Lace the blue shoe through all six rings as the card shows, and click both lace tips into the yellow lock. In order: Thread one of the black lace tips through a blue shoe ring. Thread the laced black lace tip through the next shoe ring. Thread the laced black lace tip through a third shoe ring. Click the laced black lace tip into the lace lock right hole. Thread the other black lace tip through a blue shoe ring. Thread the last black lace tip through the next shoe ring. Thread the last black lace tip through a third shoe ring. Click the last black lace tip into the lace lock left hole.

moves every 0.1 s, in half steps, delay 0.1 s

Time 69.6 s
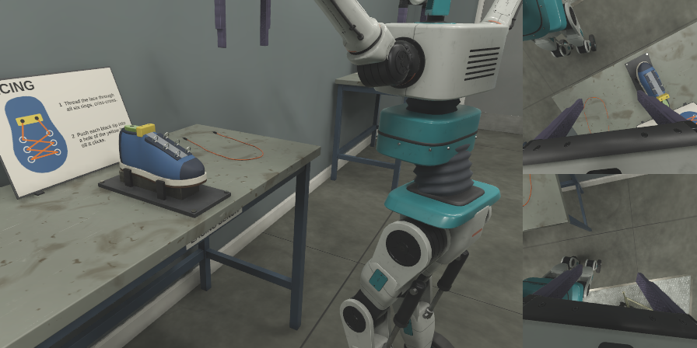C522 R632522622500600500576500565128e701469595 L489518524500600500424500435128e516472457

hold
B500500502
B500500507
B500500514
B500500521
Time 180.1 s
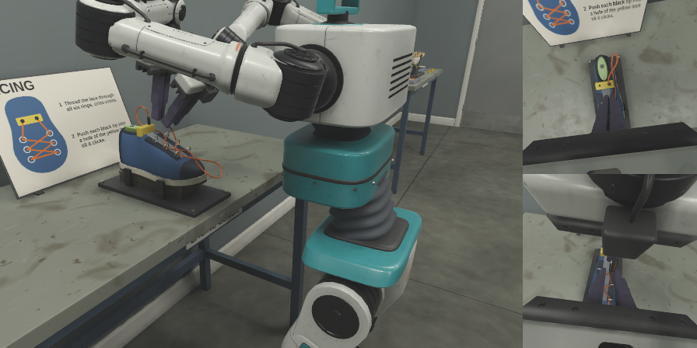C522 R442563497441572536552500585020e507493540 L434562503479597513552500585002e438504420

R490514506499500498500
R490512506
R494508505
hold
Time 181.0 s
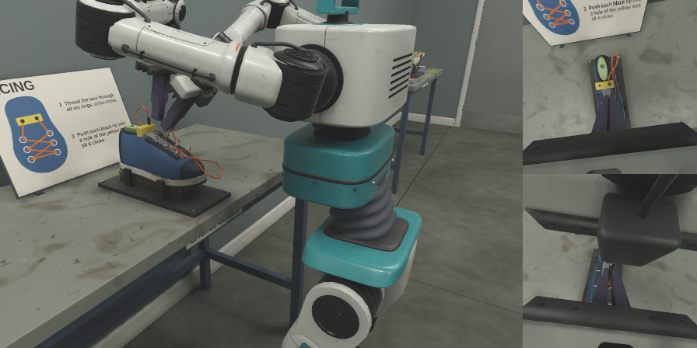C522 R440566498442573536552500585007e507495541 L434562503479597513552500585002e438504420

L500500500500500500510
L500500500500500500508
hold
hold
L499498498500500500516
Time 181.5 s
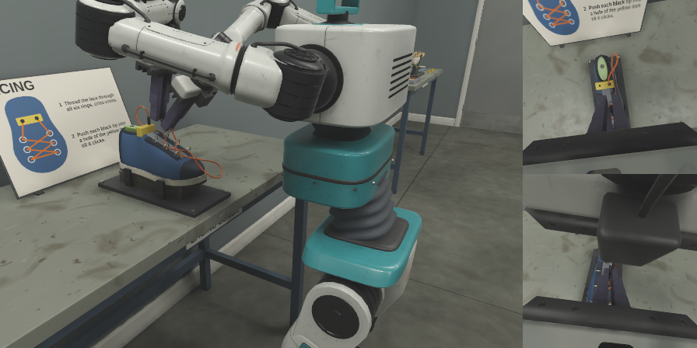C522 R440566498442573536552500585007e507495541 L434562503479597513552500585012e438504419

L494492502e503490503
R502500499499500498500 L490486506
R503504492495500491500 L485490505495500494500
R505506488489500481500 L483496499491500487500
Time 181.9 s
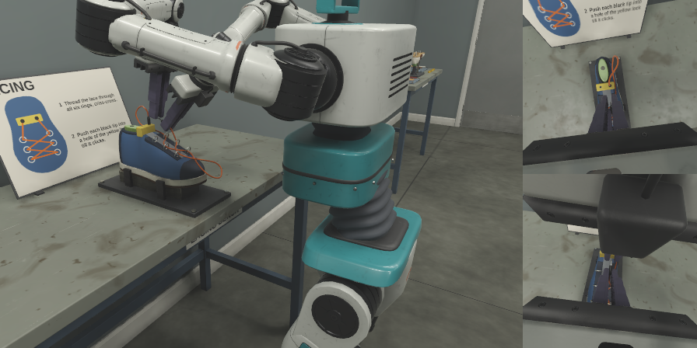C522 R440566498442573536552500585007e506495541 L432560503479597513552500585010e438503420

R504508483483500475500 L485502495490500482500
R506508482482500473500 L485508492489500481500
R509508479481500472500 L485510492487500479500
R509508479481500472500 L485508492487500479500
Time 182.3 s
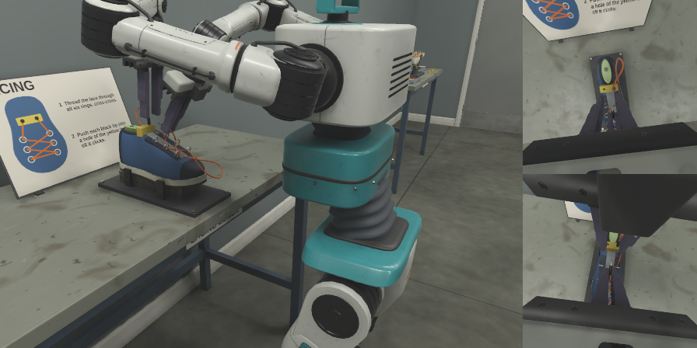C522 R441568495456585528553500585007e506497542 L429560502492599506552500585028e439505424

R507508478481500472500 L485508492487500479500
R507508478481500472500 L484508490486500481500
R507508478481498472500 L484508490486500481500
R509506479482498473500 L487508491487500482500
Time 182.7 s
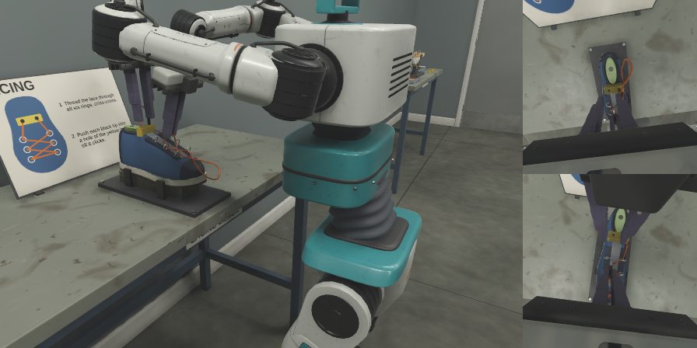C522 R443570491476596515553500585007e504502541 L426562500508600496552499585028e440507432

R504508483485500476500 L491506492491500487500
R498508489488500484500 L493502495495500491500
R492508497492500491500
R490504504
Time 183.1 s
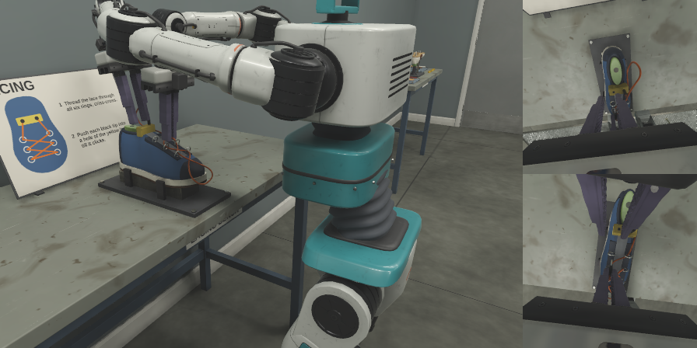C522 R443572488493600504552500586007e501507538 L423563499519597489552499585028e443509439

R493502504 L500500500498500501500
R495502504
L500500500
hold
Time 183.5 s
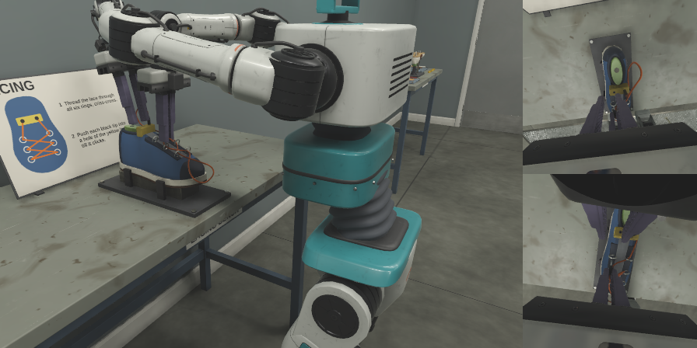C522 R442572488495600503552501586007e501508538 L423563499519597488552500585028e443510440

R500500500
hold
hold
R494502502
R490504506501500502500
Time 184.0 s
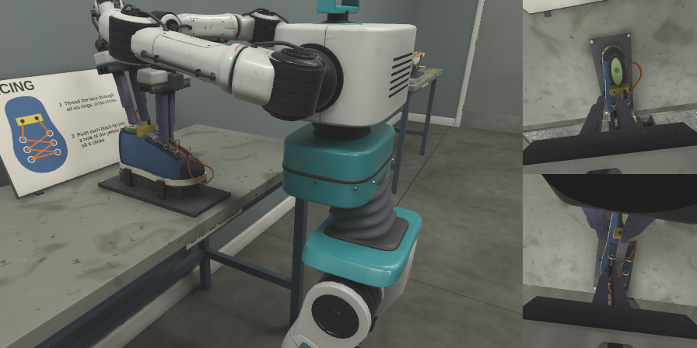C522 R442573489494600503552500585007e501508538 L423563499519597488552500585028e443509440

R488506508
R490504506
R490504506503500503500 L502500499501500502500
R490504506507500508500 L504500499503500503500
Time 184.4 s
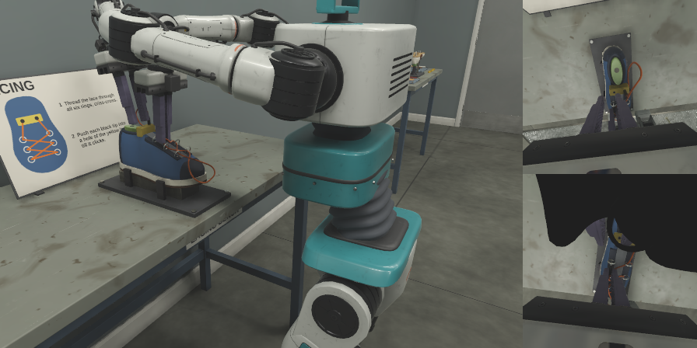C522 R439574490494600503552500585007e501509537 L423563499519597488552500585028e443509440

R493506504512500516500 L506498498505500506500
R497506503514500525500 L507498496506500510485
R498504501515500527500 L512502495509500513500e485490455
R497504503517500525500 L517508496512500516500e484488445
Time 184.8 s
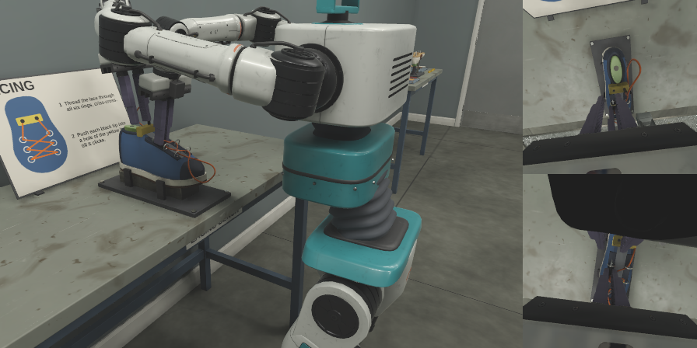C522 R438575491480597512552500585007e502507539 L425563498513599492552500585028e441509435

R496504501518500527500 L518514493511500519500
R496504501516500528500 L518520493511500519500
R493504504516500528500 L516524494512500516500
R491504505515500524500 L513524497510500512500
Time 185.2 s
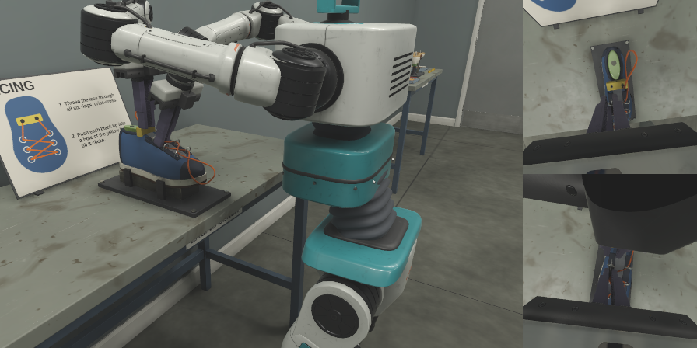C522 R437575491460589524552500585007e503503539 L429567497498600501552500585013e438507423

R493502504510500515500 L506524498505500506500
L500522500
L497518503500500500500
L498512501
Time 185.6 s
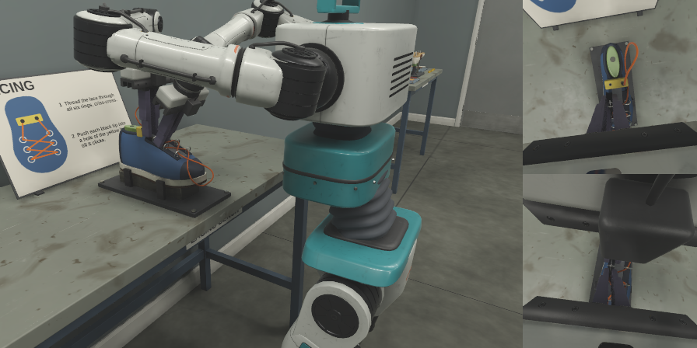C522 R437575491453584529552500585007e503501537 L430572496494600504552500585013e437509419

L499506498
hold
hold
L498502501500500500487
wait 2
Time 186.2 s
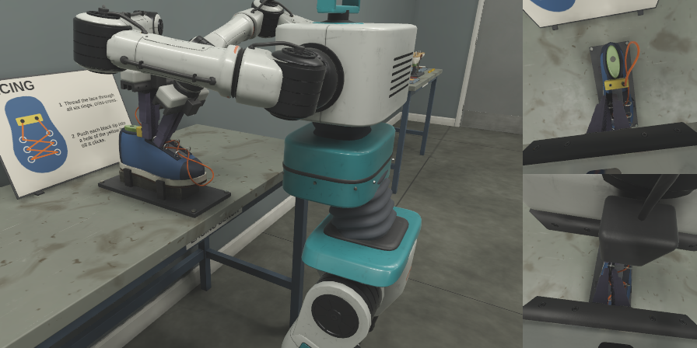C522 R437575491453584529552500585007e503501537 L430573496493600504552500585013e436510419

hold
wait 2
L498500501500500500511
hold
hold
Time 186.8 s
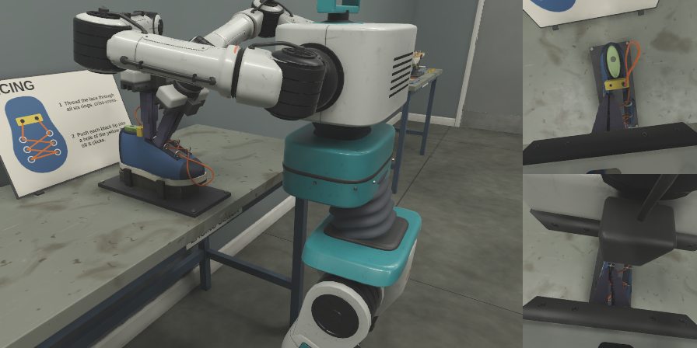C522 R437575491453584529552500585007e503501537 L430573496493600504552500585002e436510419

hold
hold
hold
L500494500
L498480501
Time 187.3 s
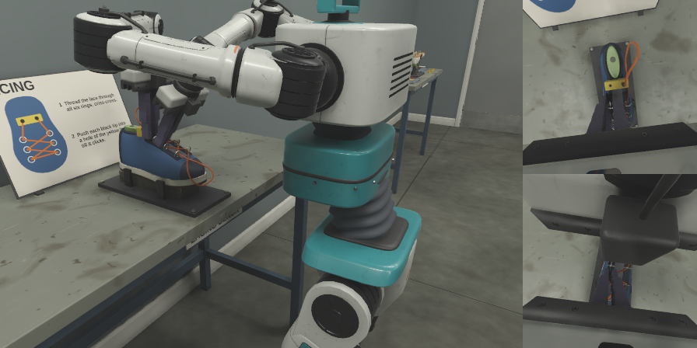C522 R437575491453583529552500585007e503501537 L430573496493600504552500585013e436510419

R495502504497500497500 L491472505498500494515
R498502501490500485500 L482472507492500488500
R502502499485500476500 L480476507488500484500
R504500499484500472500 L484478506489500481500
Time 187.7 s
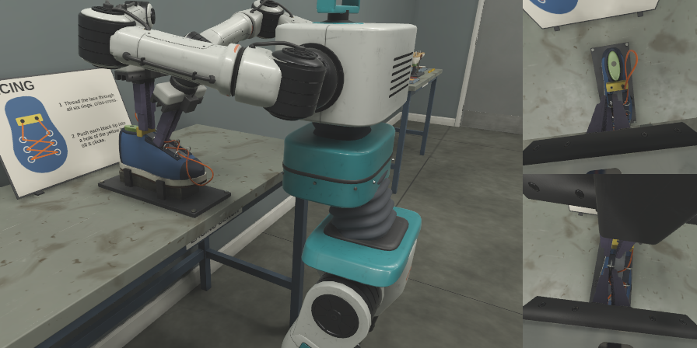C522 R437575491459588525552500585007e503502538 L427567497499600501552500585015e437509422

R506498498484500472500 L489484502489500481500
R505496496482500473500 L489490502487500482500
R503496497482500473500 L490496504490500485500
R502494499482500473500 L491498502492500488500
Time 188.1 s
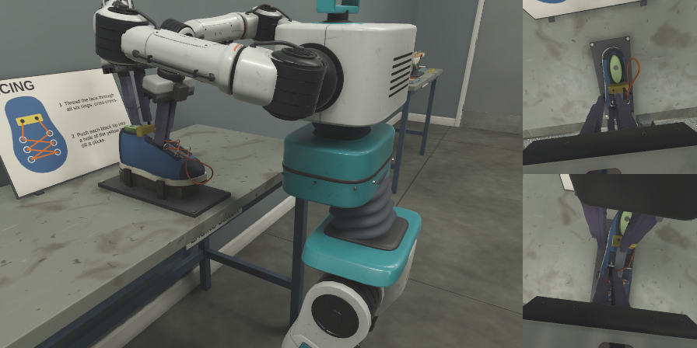C522 R438575491479597513552500585007e502505539 L424564498514599492552500585028e440508433

R504496499486500478500 L493500501495500491500
R507498496493500485500 L496502501496500495500
R510498494495500491500
R511496491
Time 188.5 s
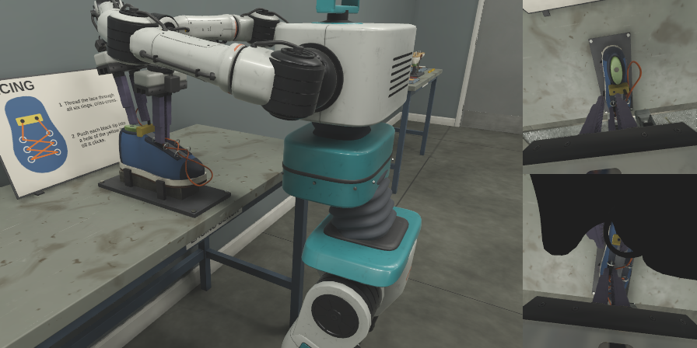C522 R439574490493600504552500585007e501508537 L423564499520597488552500585028e442509439

R512496492
R509496495
R506496495
R506498495
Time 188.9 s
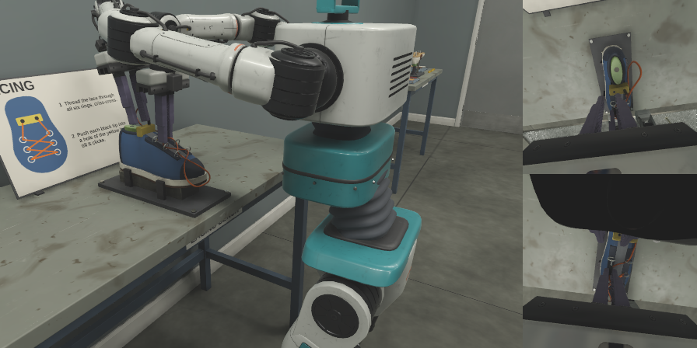C522 R441573489494600504552500585007e501508538 L423564499519597488552500585028e443509439

R505498496499500498500
R503498497
hold
hold
hold
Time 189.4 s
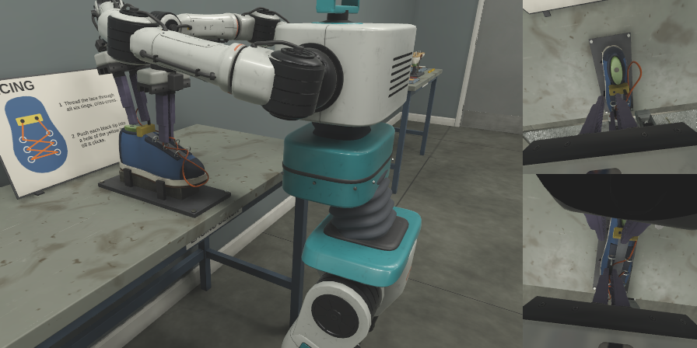C522 R442573489495600503552500585007e501508538 L423564499519597488552500585028e443509439

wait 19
R496502501505500506500
R490504504508500512500
R488506508506500510500
R488504510
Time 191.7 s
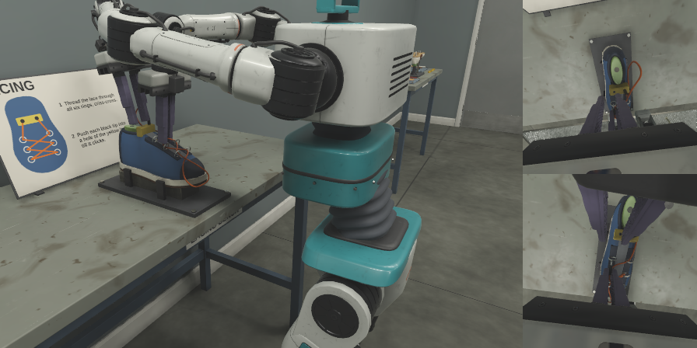C522 R441573489489599507552500586007e501507538 L423564498519597488552500585028e443509439

R489504509503500503500
R490504506504500507500 L502500499503500503500
R493506504509500516500 L504498499504500507500
R496506501515500524500 L507498496506500510485
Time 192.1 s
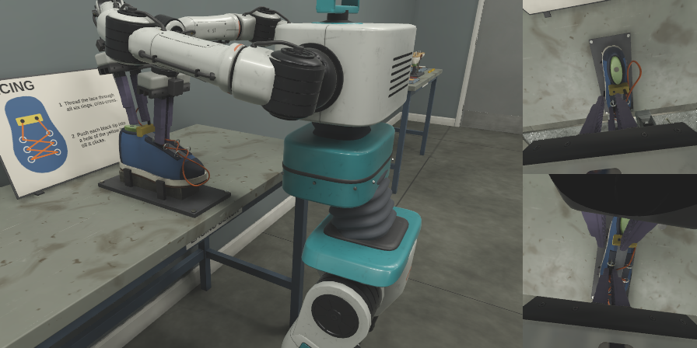C522 R438574491484598509552500585007e501507538 L424564498518598489552500585028e442509438

R497506503518500527500 L513504497509500513500e487486451
R496504501518500527500 L516508494513500518500e483490441
R496502501515500527500 L518514493513500521500e484496442
R496504501515500527500 L518520493513500518500
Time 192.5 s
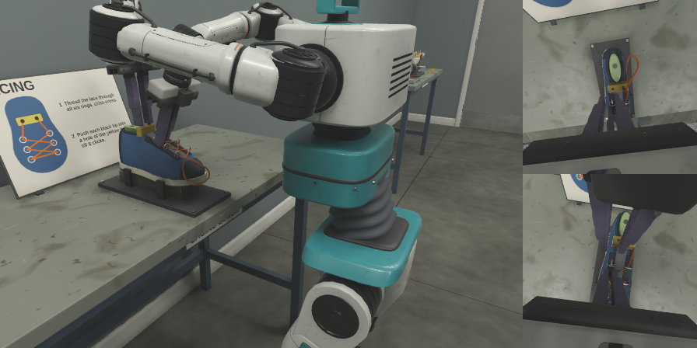C522 R437575491465591522552500585007e503503539 L427565497505600497553500585013e439507429

R494504505518500527500 L516524497510500515500
R491504505517500525500 L513526497508500512500
R491504505509500516500 L506524498505500506500
R491504505504500507500 L500522500
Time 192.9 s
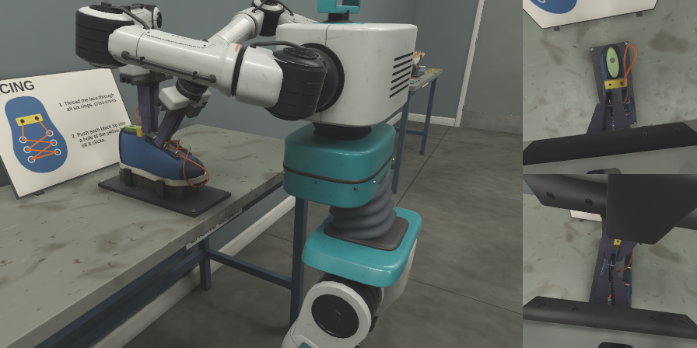C522 R437575491449580531552500585007e503500536 L430570496494600504552500585013e437508420

L497518503500500500500
L498514501
hold
R491506505 L497502500
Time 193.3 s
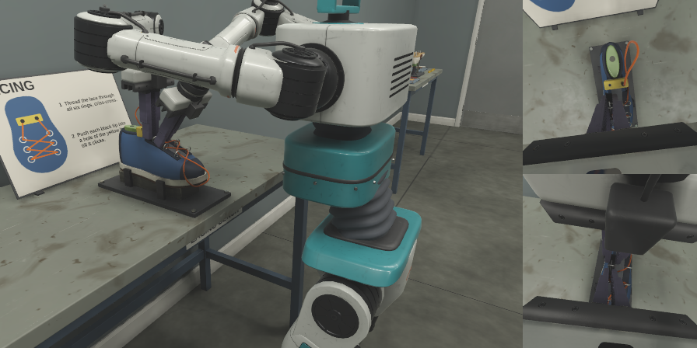C522 R437575491448580531552500585007e503500536 L430573496493600504552500585013e436510419

L496500501500500500487
hold
hold
hold
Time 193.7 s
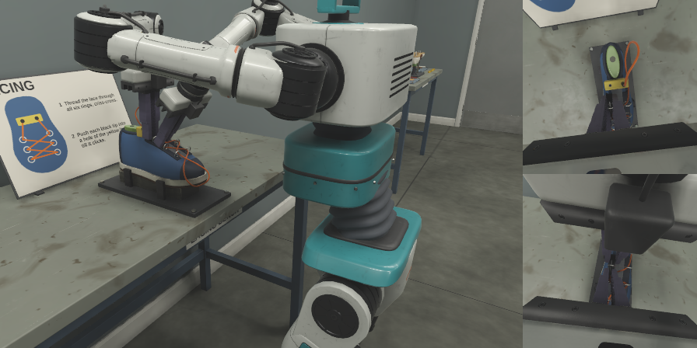C522 R437575491448580531552500585007e503500536 L430573496493600504552500585007e436510419

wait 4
L500502503502500499511
hold
hold
hold
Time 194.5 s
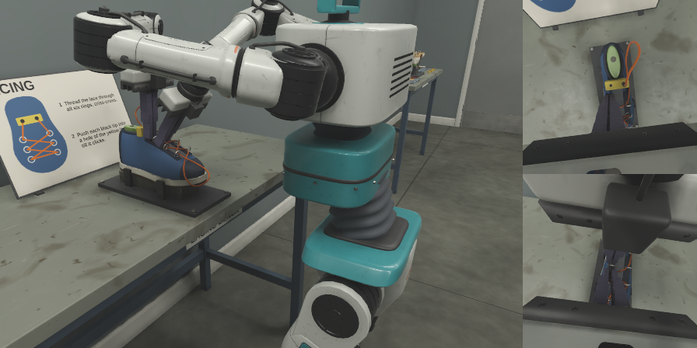C522 R437575491448580531552500585007e503500536 L430573496493600504552500585002e436510419

hold
hold
L497494500
L497480500
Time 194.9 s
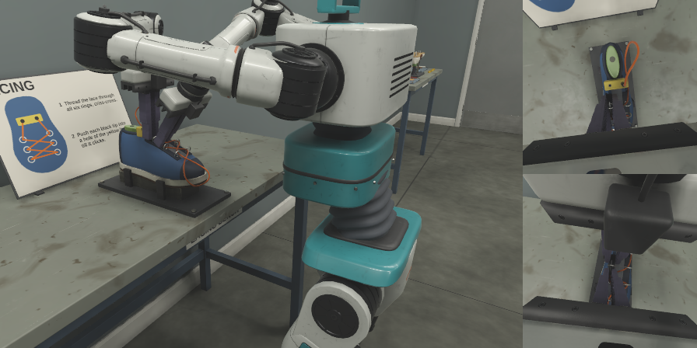C522 R437575491448580531552500585007e503500536 L430573497493600505552500585013e436510419

R494506505498500494500 L490472504496500495515
R497506503491500484500 L482472507491500487500
R500504500485500476500 L479476510489500481500
R504502499482500473500 L484478506489500481500
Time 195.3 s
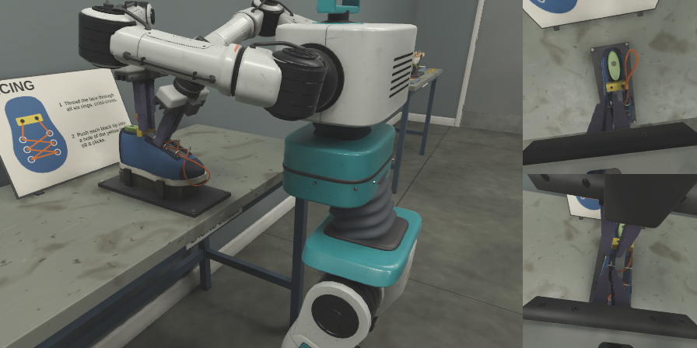C522 R437575491454585528552500585007e503500536 L427567497500600501552500585017e437508422

R506500498481500472500 L489484502488500484500
R506498498484500472500 L490488501488500484500
R503498497484500472500 L489494502490500485500
R503498497482500470500 L490500504492500488500
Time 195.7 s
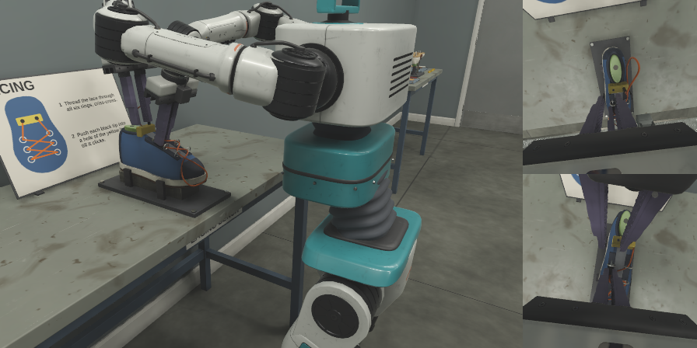C522 R438575491473595517552500585007e503503539 L425563498514599492552500585028e440508432

R505500496485500476500 L493502501493500492500
R509500495490500485500 L496502501496500495500
R512500492495500491500
R512498492
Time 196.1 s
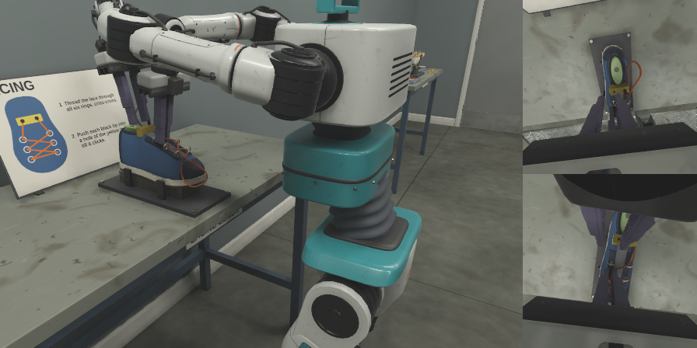C522 R439574490487599508552500585007e501506538 L423564498519597489552500585028e442509439

R513498491496500495500 L500500500500500500500
R510496494495500494500
R506496498495500491500
R506496495495500491500
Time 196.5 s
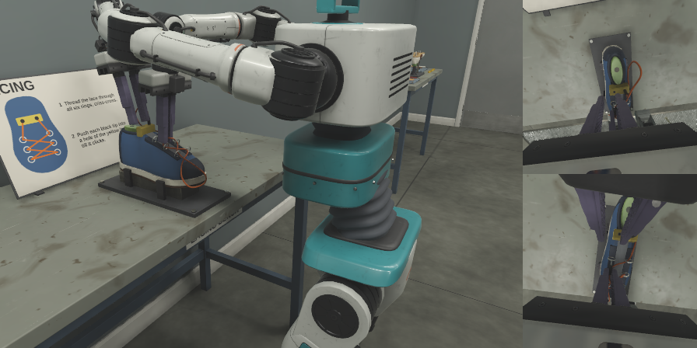C522 R441573489491599505553500585007e501507538 L423564499520597488552500585028e443509439

hold
R503498497497500497500
hold
hold
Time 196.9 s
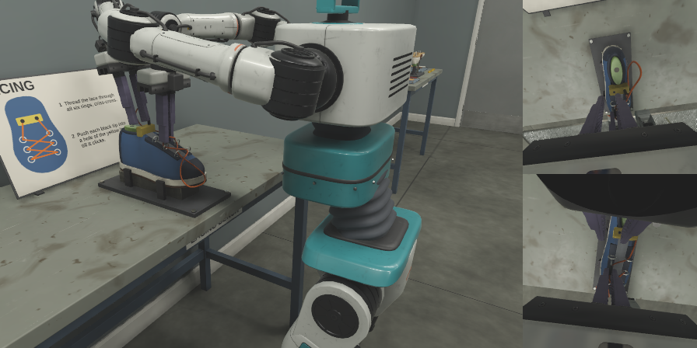C522 R442573489495600503552500585007e501507537 L423564499520597488552500585028e443509439

R500500497
hold
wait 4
R505488496501500502500
R509480495503500503500 L502500499500500500492
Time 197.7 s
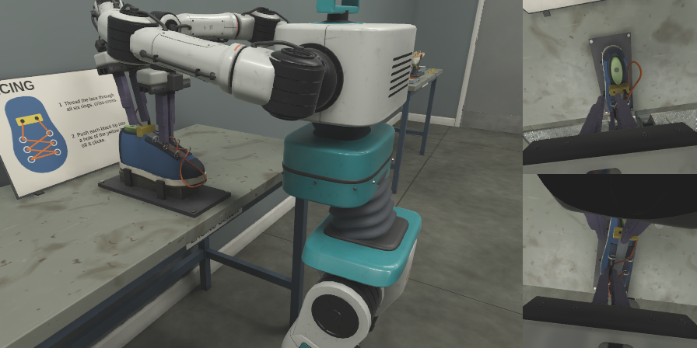C522 R442573488495600503552500585007e501507537 L423564499520597488552500585028e443509439

R506482495506500510500 L506498498503500503500
R500490497513500521500 L512496495502500506500
R497494500516500528500 L515494493502500506500e492490472
R496492501518500530500 L516496491504500505500e491488468
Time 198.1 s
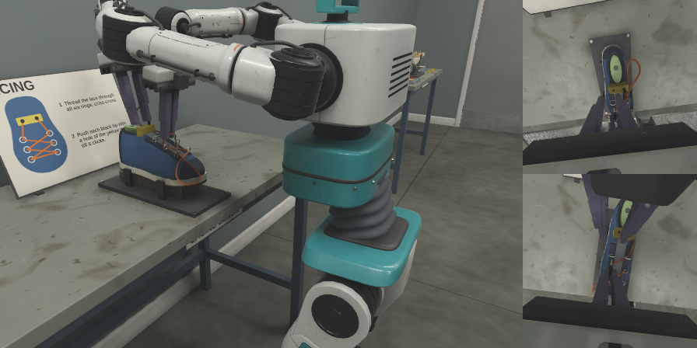C522 R442570488483598511552500585007e502504538 L425563498517598490552500585022e441509437

R494494502519500531500 L516496491505500506500
R494496502519500531500 L516496491505500506500
R493496504519500531500e507470483 L518496493505500506500
R493496504519500531500 L518496493502500506500
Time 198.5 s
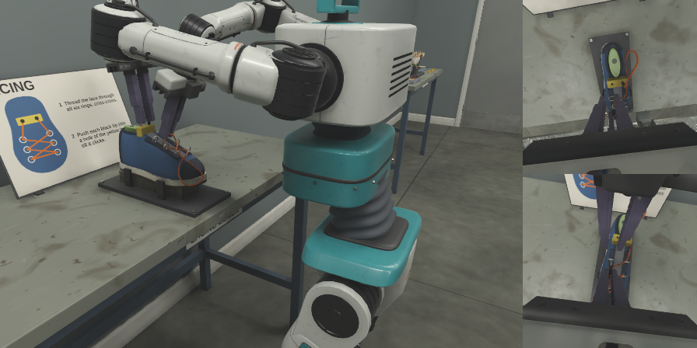C522 R441569489461589524552500585007e504498538 L428562496512599493552500585020e440507430

R495496504521500530500 L516494494502500506500
R495496504519500528500 L516496494504500505500
R494498502514500522500 L513502494504500505500
R497498503507500515500 L510506494503500503492
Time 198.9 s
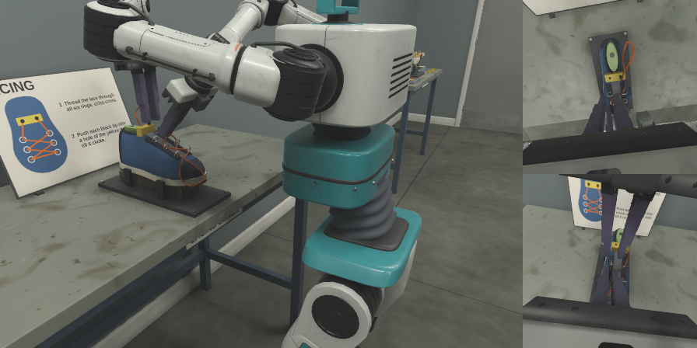C522 R440568490443574535552500585007e505493533 L432562495507600496552500585020e439506425

R500500503504500507500 L507512496
L507518496
L503514497
hold
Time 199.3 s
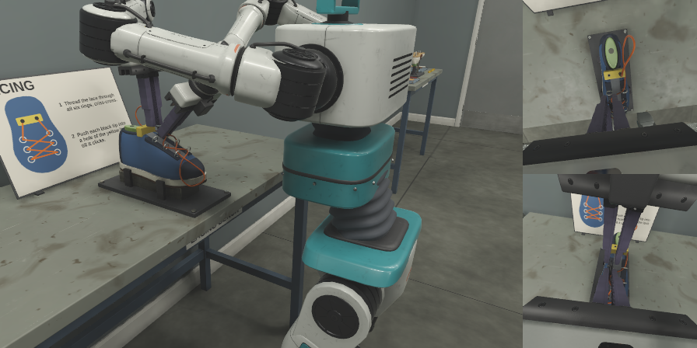C522 R440568490439570537552500585007e504492531 L434565494506600496552500585012e438507422

L500500500
L500500500500500500488
hold
R500500500500500500510
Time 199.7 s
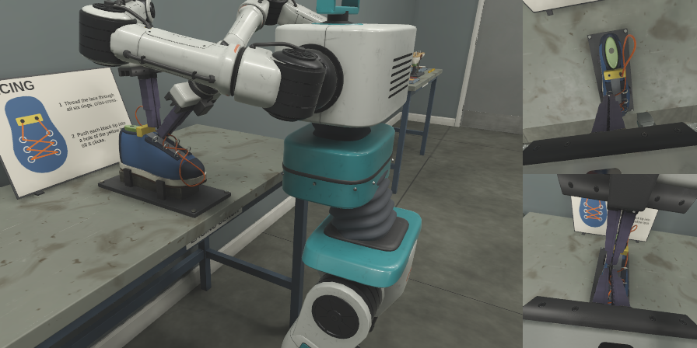C522 R440568490439570537552500585007e504492531 L434565494506600496552500585002e438507422

R500500500500500500505
hold
hold
hold
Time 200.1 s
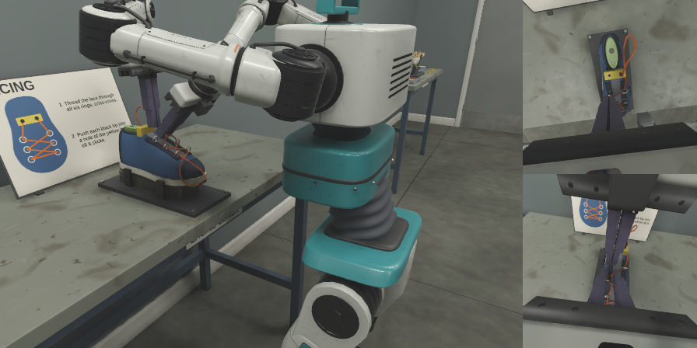C522 R440568490439570537552500585011e504492531 L434565494506600496552500585002e438507422

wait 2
R500498500500500497500
R500498500498500494500
R500498500494502490500
R502500499491502487500
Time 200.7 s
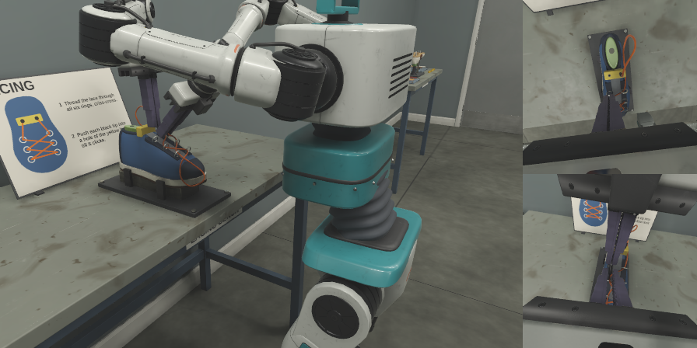C522 R440568490440572536552500586012e504492531 L434565494506600496552500585002e438507422

R502500499494500490500
R502500499495498494500
hold
R500500500499500498500
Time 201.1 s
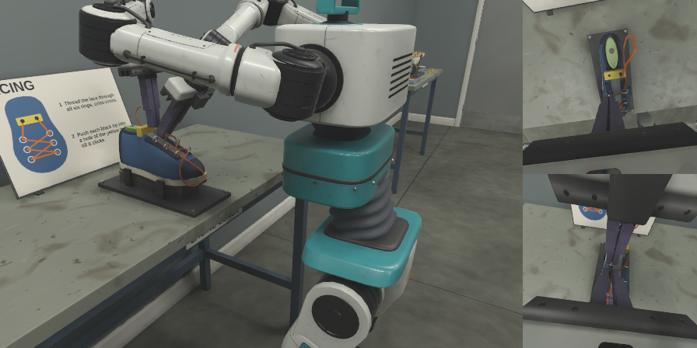C522 R440568490446578533552500585012e505493534 L434565494506600496552500585002e438507422

hold
hold
R501500502500500500488
hold
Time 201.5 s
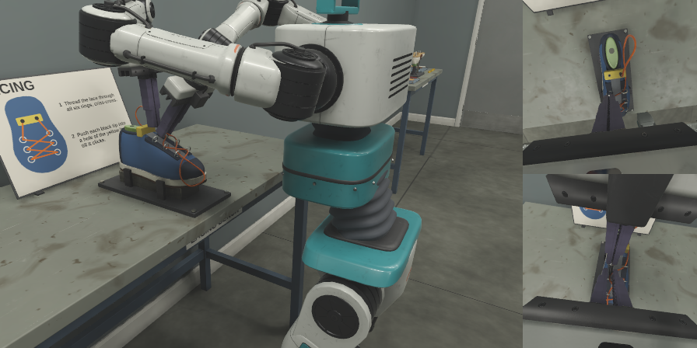C522 R440568490447578532552500585012e505493534 L434565494506600496552500585002e438507422

R500500500
hold
hold
hold
L500500500500500500510
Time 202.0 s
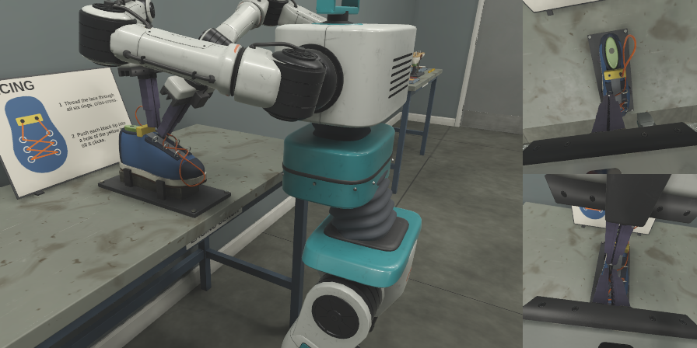C522 R440568490447578532552500585007e505493534 L434565494506600496552500585002e438507422

L500500500500500500508
hold
hold
L500498500500500500518
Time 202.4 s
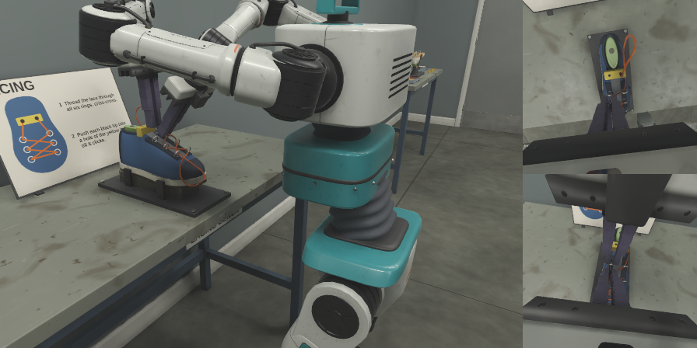C522 R440568490447578532552500585007e505493534 L434565494506600496552500585010e438507422

L494492505
R500500500500500497500 L487486509
R503502497494500490500 L482488510497500497500
R506504495487500479500 L481494509496500495500
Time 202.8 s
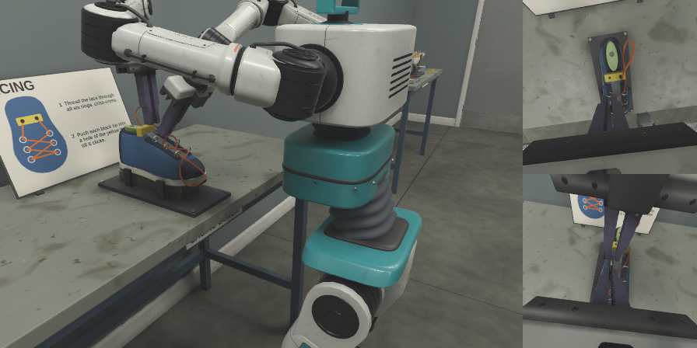C522 R440568490448579532552500585007e505493534 L432563495507600496552500585020e438507423

R509506495482500473500 L481500509496500493500
R509508495479500470500 L482504507495500491500
R509508495481500469500 L482504507493500492500
R510508494481500469500 L482504507495500494500
